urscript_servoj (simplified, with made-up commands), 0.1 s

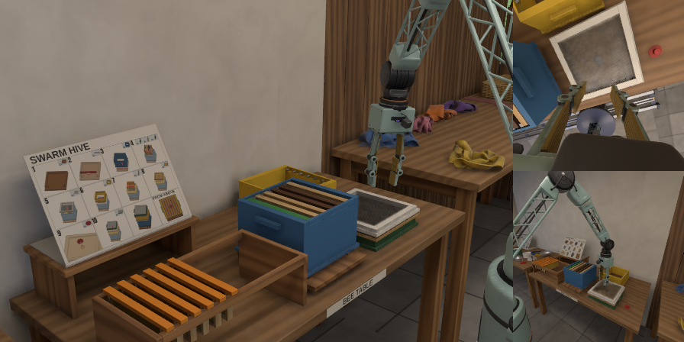R joints 31 35 112 8 34 -9, 646 -339 200, 4 7 -100, -47 -88 -8, 67. Torso joints 85. Base. Camera -290 1264 874, 64 -69 -34, -73 -68 -1
servoj([0.5415, 0.6025, 1.9488, 0.1397, 0.5990, -0.1627])
rq_move(158)
set_torso([0.085])
set_base([0.000, 0.000, 0.0000])

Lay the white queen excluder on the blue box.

servoj([0.6041, 0.6400, 1.9473, 0.1376, 0.5508, -0.1399])
set_base([0.000, 0.000, -0.0002])
